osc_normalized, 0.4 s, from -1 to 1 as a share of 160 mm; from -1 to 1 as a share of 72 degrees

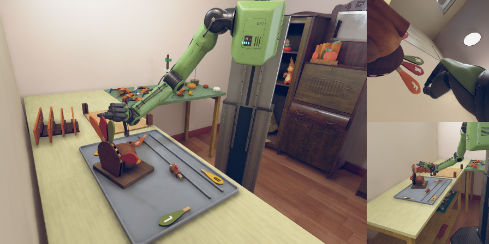R 539 -415 219, 93 -31 22, 18 87 47, 0, tips 15 39 123, 17 53 124, 6 43 73, -10 41 64. Base. Camera 1060 142 495, -85 -38 -37, -43 90 6

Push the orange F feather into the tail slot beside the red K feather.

[0.112, -0.063, 0.073, 0.009, -0.002, -0.017, 0.99, 0.000, -0.031, 0.012, -0.004, 0.039, 0.013, -0.001, 0.000, 0.012, 0.000, 0.001, 0.014, 0.000, 0.000, 0.000]
